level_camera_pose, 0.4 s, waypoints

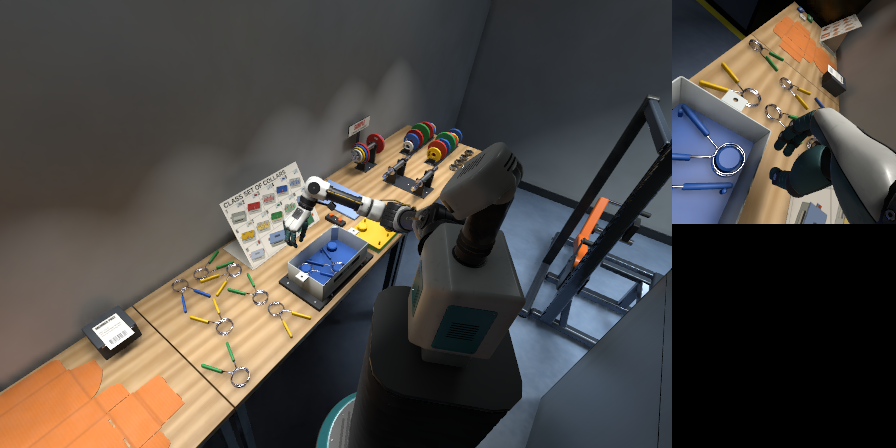R -96 938 972, -2 100 -3, -65 -3 -76, 21, tips 15 29 125, 24 65 125, 7 65 125, -10 41 66, -22 39 60. Base. Camera 1099, 4 65 76, 100 -5 0
R476735493498600497435497424021t500500500i500500500m500500500r500500500l500500500 B500500500

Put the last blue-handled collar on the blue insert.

R451735495497600499407497464021t500501500m500499500l501500500
